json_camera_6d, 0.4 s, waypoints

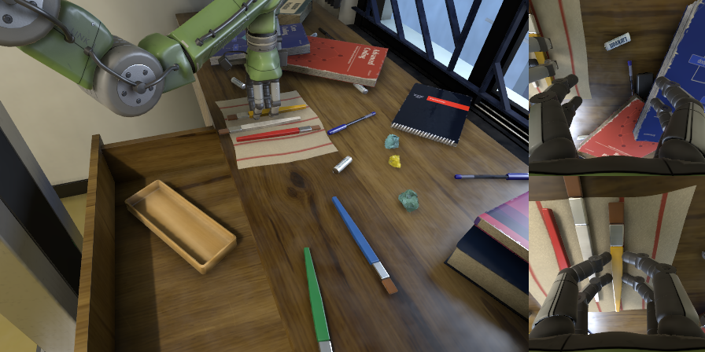R -4 -154 793, 0 72 69, -27 -67 69, 13, tips 18 -14 146, 18 15 146, -18 15 146, -18 -15 146. L -4 -315 861, 0 72 69, -27 -67 70, 110, tips 18 63 147, 18 -63 147, -18 -63 147, -18 63 147. Base. Camera 1256, 0 -72 -69
{"right": {"position": [-0.004, -0.154, 0.793], "rotation": [-0.964, 0.184, -0.191, -0.265, -0.670, 0.694], "gripper": 0.013, "thumb": [0.018, -0.014, 0.146], "index": [0.018, 0.015, 0.146], "middle": [-0.018, 0.015, 0.146], "ring": [-0.018, -0.015, 0.146]}, "left": {"position": [-0.004, -0.315, 0.861], "rotation": [-0.963, 0.187, -0.192, -0.268, -0.667, 0.695], "gripper": 0.110, "thumb": [0.018, 0.063, 0.147], "index": [0.018, -0.063, 0.147], "middle": [-0.018, -0.063, 0.147], "ring": [-0.018, 0.063, 0.147]}, "base": [0.000, 0.000, 0.000]}

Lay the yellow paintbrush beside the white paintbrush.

{"right": {"position": [-0.004, -0.154, 0.790], "rotation": [-0.964, 0.184, -0.192, -0.265, -0.669, 0.694], "gripper": 0.020, "thumb": [0.018, -0.018, 0.146], "index": [0.018, 0.019, 0.146], "middle": [-0.018, 0.018, 0.147], "ring": [-0.018, -0.018, 0.147]}, "left": {"position": [-0.004, -0.315, 0.860], "rotation": [-0.961, 0.188, -0.203, -0.277, -0.670, 0.689], "gripper": 0.111, "thumb": [0.018, 0.063, 0.147], "index": [0.018, -0.064, 0.147], "middle": [-0.018, -0.063, 0.147], "ring": [-0.018, 0.063, 0.147]}, "base": [0.000, 0.000, 0.000]}
